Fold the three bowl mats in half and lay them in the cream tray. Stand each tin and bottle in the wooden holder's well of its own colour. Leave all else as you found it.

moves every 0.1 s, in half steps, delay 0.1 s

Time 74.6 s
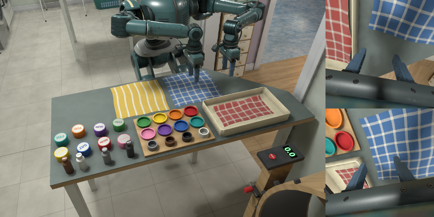C542 R529679501503599490475510596060e453614503 L572679512503600491475510596059e614634577

R454526525509500503500 L454526525509500503500
R455532524509500503503 L455532524509500503503
R458538524509500503500 L458536524507500504500
R458540524506500503503 L458540524506500503500
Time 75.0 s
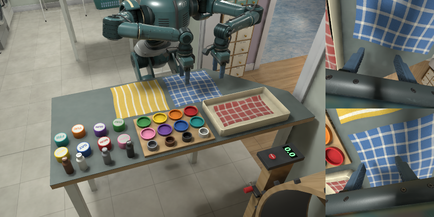C542 R519686506501600497474504597066e445617503 L562686518501600497475503597066e612637574

R464538521504500501500 L465538519504500501500
R469536518504500501500 L469534515504500501504
R476528513 L476526510e491508492
R485518507501500501500 L485518507501500501500e496502496
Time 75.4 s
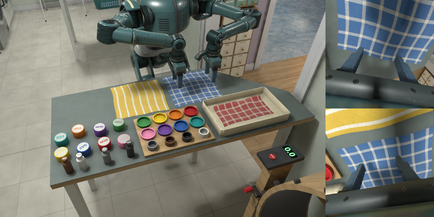C542 R512694510500600499474501597069e439621503 L555694521500600500474500597070e610641572

R493510504 L493508504
hold
L500500500
hold
L500502500
R500502500 L500504500
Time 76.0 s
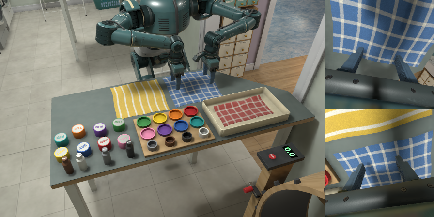C542 R511695511500600500474500597069e439621502 L554695522500600500474500597070e610641571

R500508500 L500508500
R500514503503500500500 L501512501
R500516503 L500516503
R500520503 L500520503
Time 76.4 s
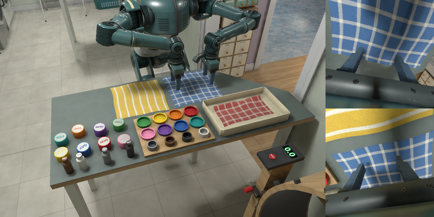C542 R511697511500600501474499597069e439623502 L554697522500600500474500597070e610642572

R500522503 L500524503
R500522503 L500522503
R500518503501500501500 L499518501
R500514503 L500514500
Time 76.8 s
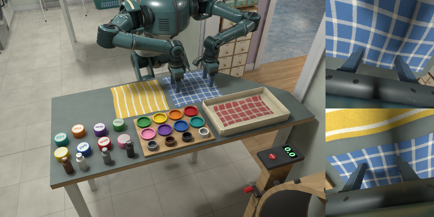C542 R511702512500600501475499597069e440625501 L554702523500600500474500597070e610645572

R500508503 L500510500
hold
R500502500
hold
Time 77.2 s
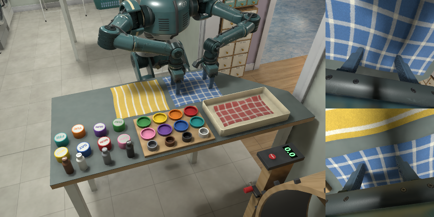C542 R511703512499600501475499597069e440626501 L554704523500600500474500597070e610645572

hold
hold
R500502500 L500502500
R500504500 L500506500
R500506500 L500508500
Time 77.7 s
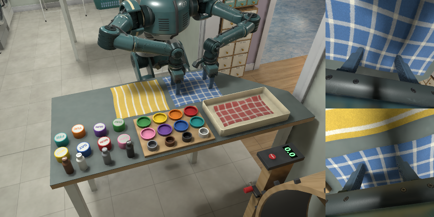C542 R511704512499600501475499597069e440626501 L554704523500600500474500597070e610646572

R500506500 L500508500
R500506500
R500506500
R500508500
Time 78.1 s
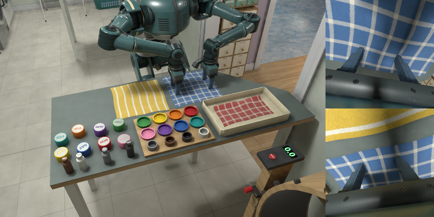C542 R511705512499600501475499597069e441627501 L554704523500600500474500597070e610646572

R500508500
L500506500
hold
hold
R500506500 L500508500
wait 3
L500506500
R500506500501500499494 L500506500500500500493
hold
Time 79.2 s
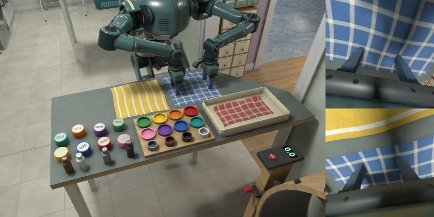C542 R511705512499600501475499597069e440627501 L554704523500600499474501597070e610646572

hold
hold
R500506500501500501490 L501508499500500500490
hold
